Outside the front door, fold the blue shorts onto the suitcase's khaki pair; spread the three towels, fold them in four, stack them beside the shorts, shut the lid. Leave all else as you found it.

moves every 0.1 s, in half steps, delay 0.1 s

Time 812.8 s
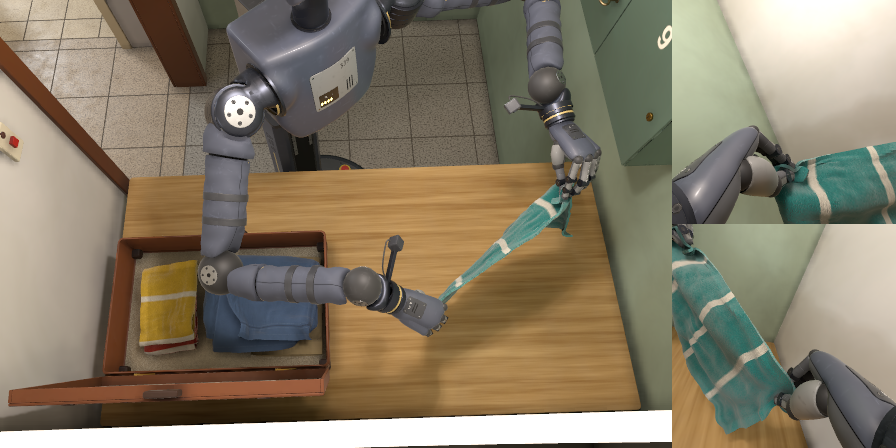C570 R553777302532594512585477453000t515542624i521553626m504549626r487547622l473549609e440761318 L618746356505573432458563565000t515459624i522446627m507449625r488453622l473451609e614734485

R524484485489520502500 L534534496520484506500
R526484486488522504500 L535538495520488506500
R529482486488524504500 L538542494520490509500
R531482487488524504500 L539544495520490509500
R531480487488524504500 L539544495520490509500
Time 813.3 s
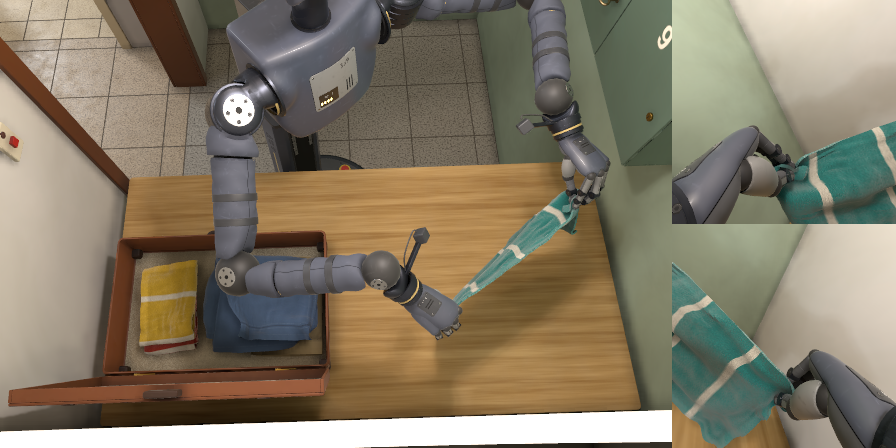C570 R559773297530595496575473440000t515542624i521553626m504549626r487547622l473549609e450761317 L628756356508585447445548569000t515459624i522446627m507449625r488453622l473451609e615734478

R531480487487524505500 L537544496520492509500e505490472
R525484488489520505500 L531536497517494507500
R517488492492514502500 L523526498514494505500
R508494496 L512514501
hold
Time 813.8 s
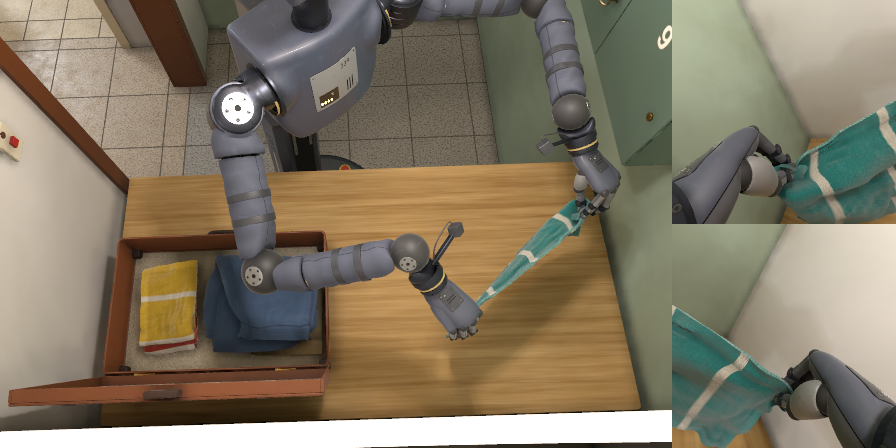C570 R567768294525595481564469429000t515542624i521553626m504549626r487547622l473549609e463760318 L636767355504593462438532571000t516459624i523446627m507449625r488453622l473451609e616733471

R497498498500502500500
hold
L502500501
hold
hold
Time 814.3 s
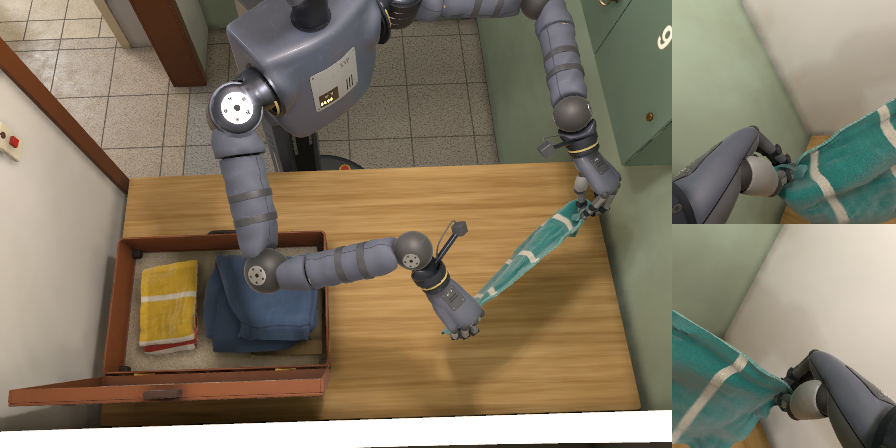C570 R567768294524595480562469428000t515542624i521553626m504549626r487547622l473549609e464759318 L637768355504593463437531571000t516459624i523446627m507449625r488453622l473451609e616733471

hold
hold
hold
hold
hold
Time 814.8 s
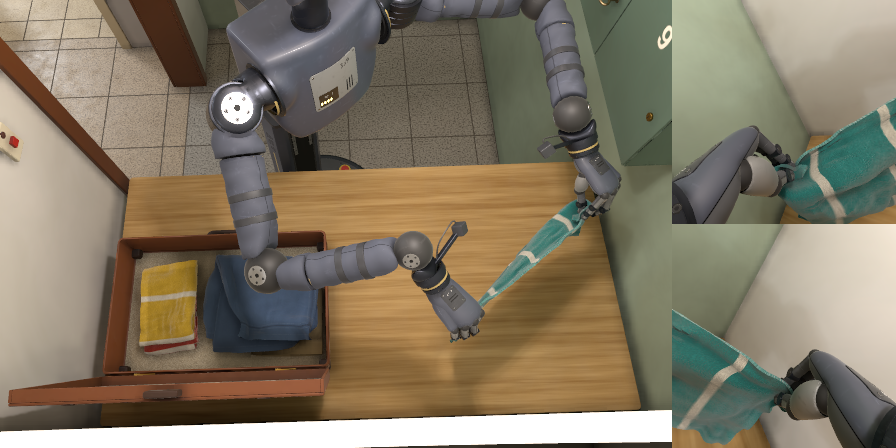C570 R567768294524595480562469428000t515542624i521553626m504549626r487547622l473549609e464759318 L637768355504593463437531571000t516459624i523446627m507449625r488453622l473451609e616733471

hold
R496500499
hold
hold
hold
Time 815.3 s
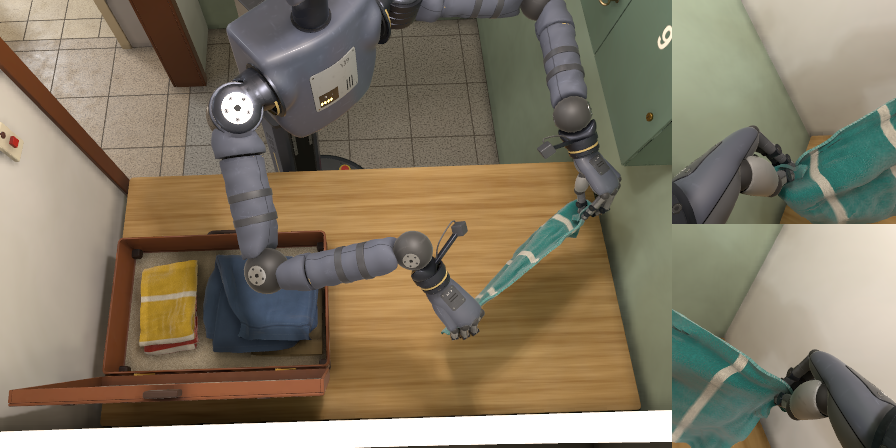C570 R567768294524595480562469428000t515542624i521553626m504549626r487547622l473549609e464759318 L637768355504593463437531571000t516459624i523446627m507449625r488453622l473451609e616733471

hold
hold
hold
hold
hold
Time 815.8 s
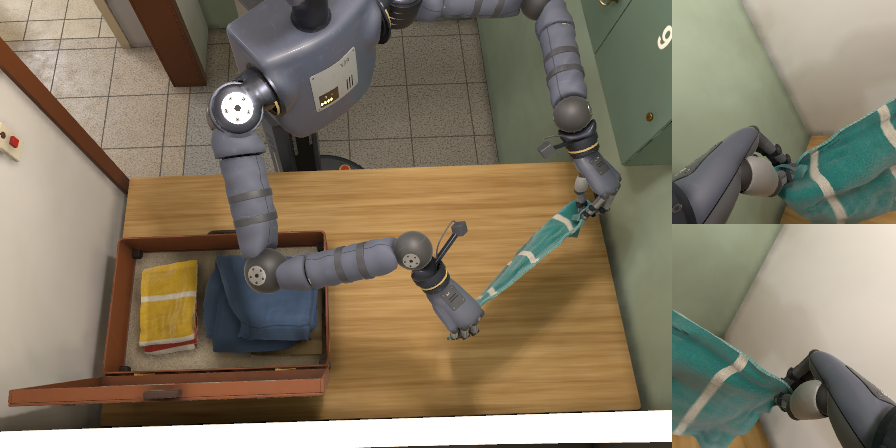C570 R567768294524595480562469428000t515542624i521553626m504549626r487547622l473549609e464759318 L637768355504593463437531571000t516459624i523446627m507449625r488453622l473451609e616733471

hold
hold
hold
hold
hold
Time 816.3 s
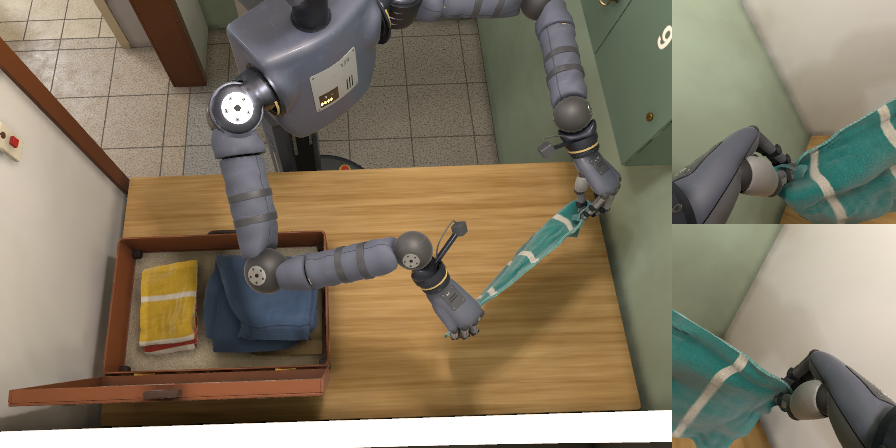C570 R567768294524595480562469428000t515542624i521553626m504549626r487547622l473549609e464759318 L637768355504593463437531571000t516459624i523446627m507449625r488453622l473451609e616733471

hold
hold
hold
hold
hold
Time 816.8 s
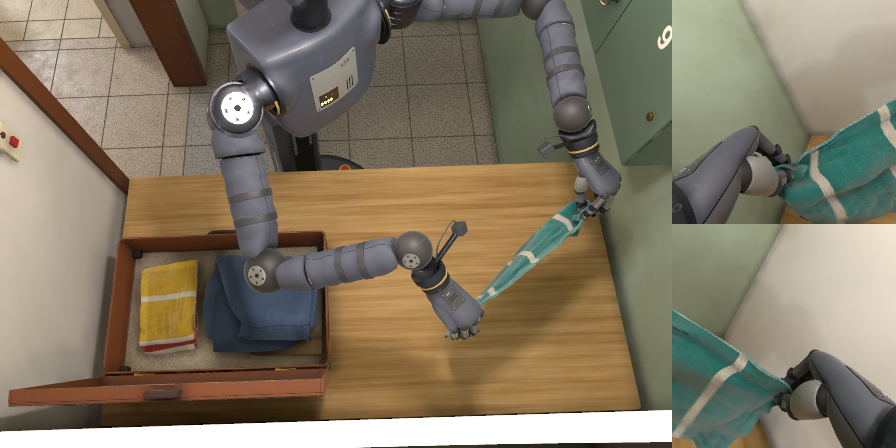C570 R567768294524595480562469428000t515542624i521553626m504549626r487547622l473549609e464759318 L637768355504593463437531571000t516459624i523446627m507449625r488453622l473451609e616733471

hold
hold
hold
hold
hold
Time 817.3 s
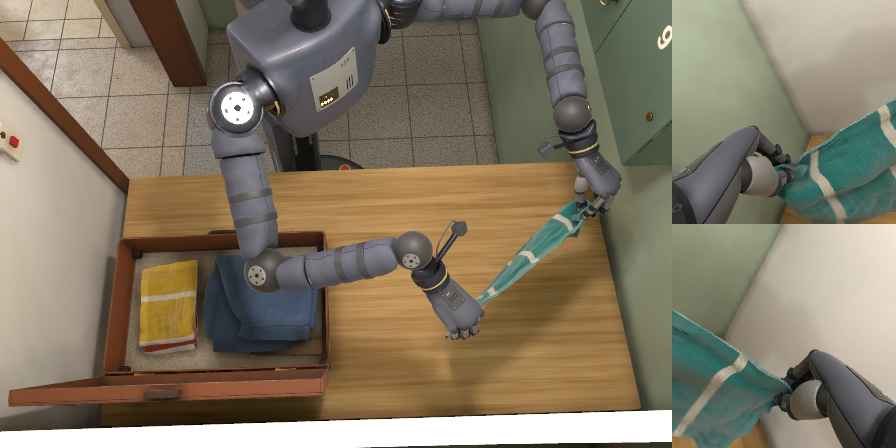C570 R567768294524595480562469428000t515542624i521553626m504549626r487547622l473549609e464759318 L637768355504593463437531571000t516459624i523446627m507449625r488453622l473451609e616733471

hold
R498500499 L503500502
R502506494 L506506499
R507516490e496498499 L507516493
R510526485498498499500e499504502 L512526486498500499500
R512532482e501510506 L516534484496500499500
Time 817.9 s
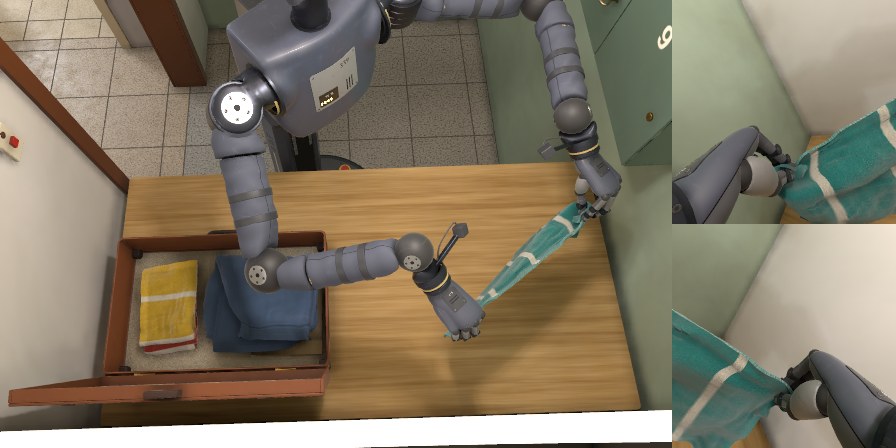C570 R568769293525595480562469428000t515542624i521553626m504549626r487547622l473549609e465759318 L637769354504593463437531571000t516459624i523446627m507449625r488453622l473451609e616734470

R515538481498500499500e504514508 L517536482496502499500
R514538483498500496500 L516536484496502499500
R511538488498500496500 L511536488496500499500
R504538493497500498500 L504536493494500498500
R498538503495500497500 L498536503495500497500
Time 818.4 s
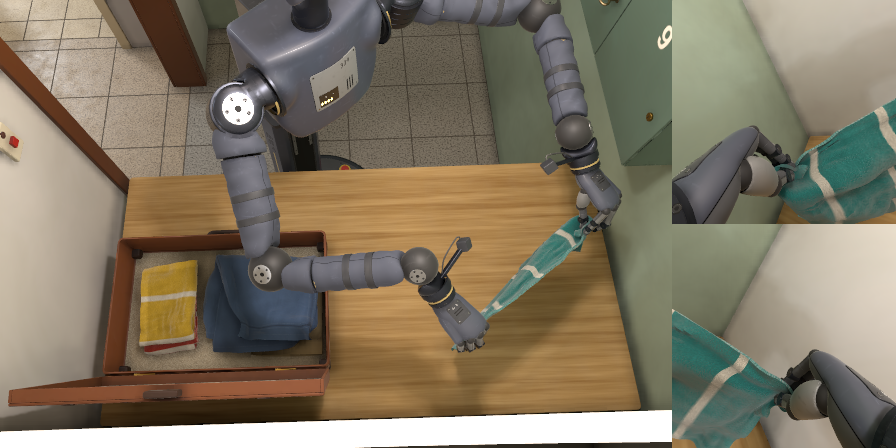C570 R572779288526594478562466429000t515542624i521553626m504549626r487547622l473549609e466763320 L641779349504592460438533571000t516459624i523446627m507449625r488453622l473451609e616738466

R489540512496500495500 L489536512494500494500
R483538518494498494500 L485536519494500494500
R479536520494498494500 L481536521493500496500
R479534520 L481534521
R479532520 L480532523
